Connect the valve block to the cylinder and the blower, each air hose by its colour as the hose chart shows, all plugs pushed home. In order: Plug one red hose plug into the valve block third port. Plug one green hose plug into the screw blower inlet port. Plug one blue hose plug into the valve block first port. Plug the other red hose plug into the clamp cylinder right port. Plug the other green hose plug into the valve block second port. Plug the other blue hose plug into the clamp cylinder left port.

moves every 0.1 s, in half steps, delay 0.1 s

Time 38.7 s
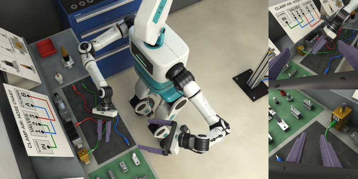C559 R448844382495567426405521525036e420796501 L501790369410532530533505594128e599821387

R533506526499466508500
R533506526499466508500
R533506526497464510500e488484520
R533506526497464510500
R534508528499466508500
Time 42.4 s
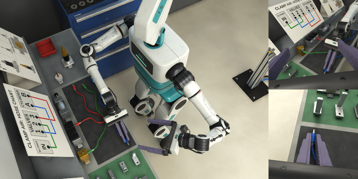C559 R477858386535566433411500454011e422799497 L501790369410532530533505594128e599821387

R470432502500530496500
R464442502500534496500e488468514
R458462503499534494500
R452478504499534494500
R450490506499536494500
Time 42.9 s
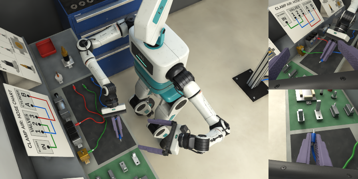C559 R466844387515564425401505485011e419792502 L501790369410532530533505594128e599821386

R450498506499536494500
R451500508500536496500
R447500508498536496500
R447500508497536494500
R449500508499536494500e502508500
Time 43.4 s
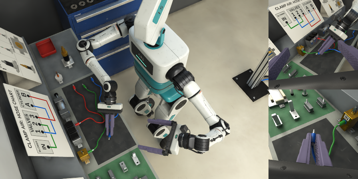C559 R453844389494563422402509516011e418797504 L501790369410532530533505594128e599821387

R451500510500534496500
R451502510500534496500
R451502510500536496500
R451500510500536496500
R449500512500534496500
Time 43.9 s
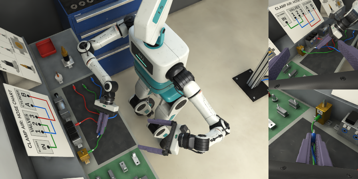C559 R438844392469563429415515550012e419801503 L501790369410532530533505594128e599821387

R449502512499534494500
R453502512499536494500
R457508509500536496500
R461516507500534496500e515508478
R466528504500534496500e519508474
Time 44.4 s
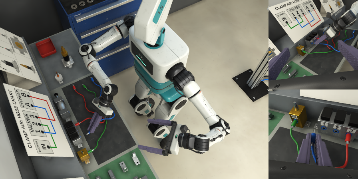C559 R425846395451565442437519575012e422803499 L501790369410532530533505594128e599821387

R474536503500532496500e521504471
R484532500498524496500e517496474
R490520499498514498500e510494483
R496510500500506500500
hold
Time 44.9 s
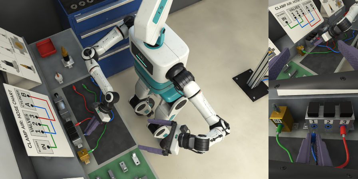C559 R421853395442565452453521586012e425803494 L501790369410533530533505594128e599821387

hold
hold
R493498493
R484496488
R482498488
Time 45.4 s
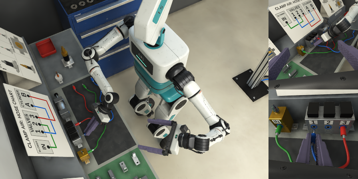C559 R420852394442565452453521586012e426803494 L501790369410532530533505594128e599821387

R485498492
R485498492
R479498490498502502500
R469496490497504504500
R462496488497504506500
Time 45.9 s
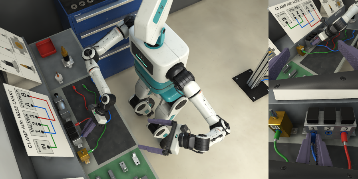C559 R416852392442566452453521586012e426803493 L501790369410532530533505594128e599821387

R458494489497504508500e500490498
R461494491497504508500e500484496
R461492491e500484496
Re498482498
R471494491497504506500
